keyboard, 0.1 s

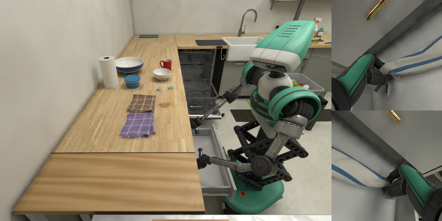R 118 1045 1076, -14 99 0, -99 -14 1, 0, tips 16 36 125, 18 52 125, 6 51 127, -13 47 122, -27 49 109. L 110 1046 733, -15 99 0, 99 15 0, 0, tips 16 -37 125, 22 -53 126, 4 -52 127, -13 -47 121, -28 -49 109. Base. Camera 1557, -1 57 82, 100 1 0

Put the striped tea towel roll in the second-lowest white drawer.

R> d1 f3 x1 L> f2 s1
